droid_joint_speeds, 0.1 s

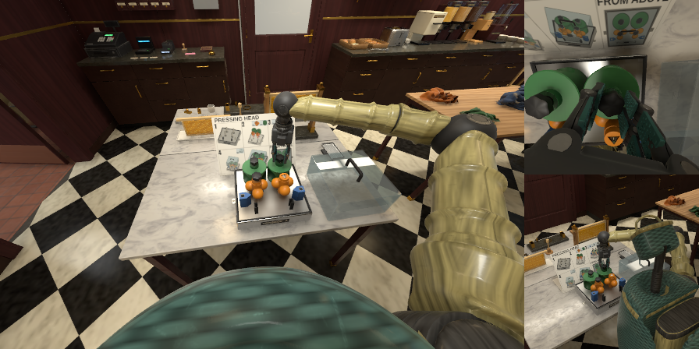R joints 95 45 86 110 93 89 82, 704 -144 192, 1 0 -100, -30 -96 0, 35. Torso joints 628. Base. Camera 130 -8 697, 68 -7 -73, -10 -100 0

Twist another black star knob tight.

[-0.08, -0.01, 0.04, -0.03, -0.06, 0.01, 1.90, 0.77, 0.031, 0.000, 0.000, 0.00]
